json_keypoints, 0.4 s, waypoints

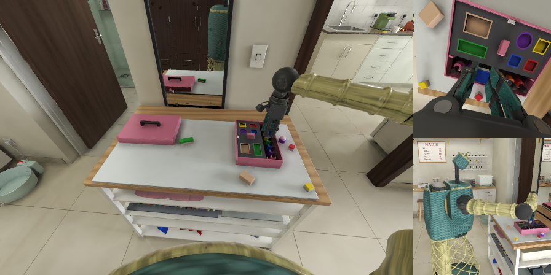R 655 -354 142, -2 0 -100, 97 -23 -2, 25. Base. Head -7 43. Camera 133 -11 617, 73 -9 -68, -12 -99 0
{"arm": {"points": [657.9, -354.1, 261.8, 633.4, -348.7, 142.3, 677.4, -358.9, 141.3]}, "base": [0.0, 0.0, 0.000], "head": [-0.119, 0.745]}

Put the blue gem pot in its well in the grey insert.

{"arm": {"points": [738.2, -336.0, 245.1, 718.6, -331.8, 125.3, 755.2, -340.2, 124.9]}}
